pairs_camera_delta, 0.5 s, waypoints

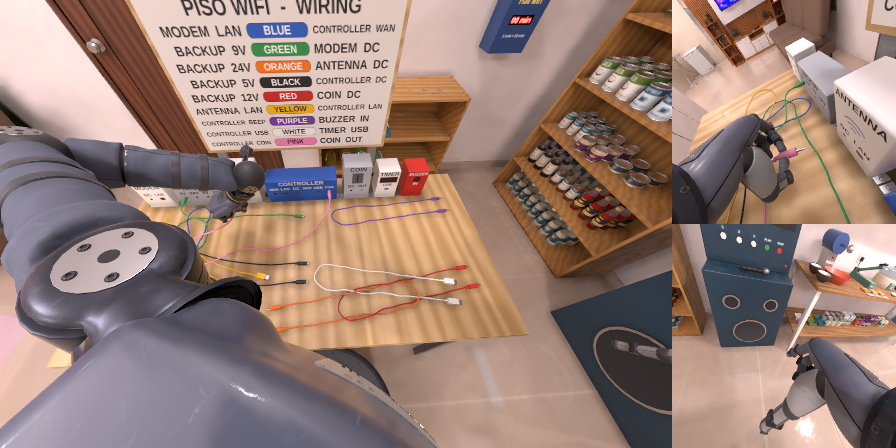R 572 244 392, 16 30 94, 88 38 -27, 72, tips 15 -12 123, 15 106 124, 6 43 74, -10 40 66, -21 39 60. L -313 -36 694, -3 39 92, 99 -9 8, 1, tips 16 -35 106, 19 -56 108, 6 -45 63, -10 -43 56, -22 -42 51. Base. Head 33 54. Camera 623, 0 -58 -81

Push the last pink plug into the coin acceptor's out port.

R: position x=+0 y=+0 z=+0 grip=-1 thumb thumb_x=+0 thumb_y=+0 thumb_z=+0 index index_x=+0 index_y=+0 index_z=+0 middle middle_x=+0 middle_y=+0 middle_z=+0 ring ring_x=+0 ring_y=+0 ring_z=+0 little little_x=+0 little_y=+0 little_z=+0 | L: position x=+129 y=-1 z=+2 rotation rx=+1.1 ry=+0.7 rz=+0.6 grip=-1 thumb thumb_x=+1 thumb_y=-5 thumb_z=-2 index index_x=+1 index_y=+5 index_z=-3 middle middle_x=+0 middle_y=+0 middle_z=+1 ring ring_x=+0 ring_y=+0 ring_z=+0 little little_x=+1 little_y=+0 little_z=+0 | base forward=+0 left=+0 turn_left=+0.0
